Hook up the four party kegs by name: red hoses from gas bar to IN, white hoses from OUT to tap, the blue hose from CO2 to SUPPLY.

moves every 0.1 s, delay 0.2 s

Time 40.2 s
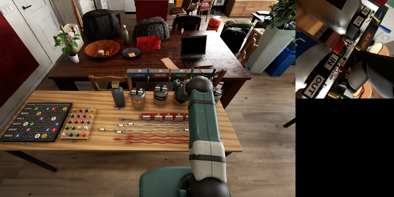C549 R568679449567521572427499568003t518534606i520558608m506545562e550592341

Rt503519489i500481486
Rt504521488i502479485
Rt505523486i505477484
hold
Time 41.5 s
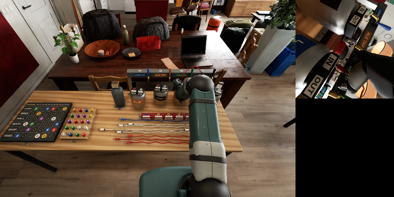C549 R568677448566531569428500569009t516530605i518563607m506545563e550587340

R501497500497501503500m500498507
Rt501499501m500499507
R500500500i499500500m500500505
Rm500501504
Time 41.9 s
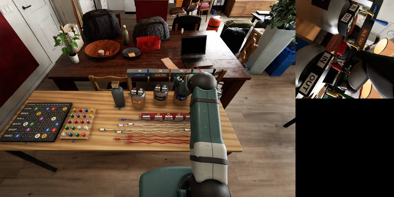C549 R568676448565537566429500570008t517530606i518564607m506543570e550584338

hold
Rt500501500
R500501500t500505500i500496501
R501501501
R501501501t500504500i501495500
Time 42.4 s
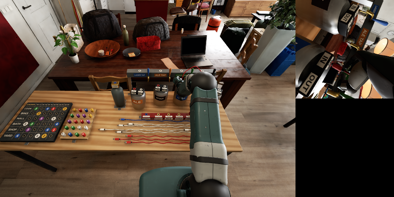C549 R568676448565537566429500570008t518530607i518564608m506544574e550584338

Rt500502500i501494500
Ri501494500
Rt500497500i500495500
R500501500t500496500i500494500
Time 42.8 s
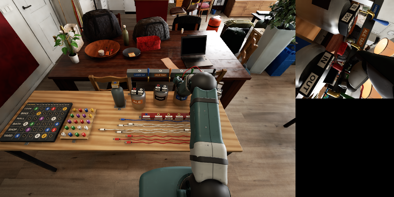C549 R568676449565537566429500570001t518534607i519558608m506544574e550585339

Rt501505497i501494496
Rt502516492i503486490m500500497
Rt503525485i505480483
R500502499t503525485i505479483m500500497
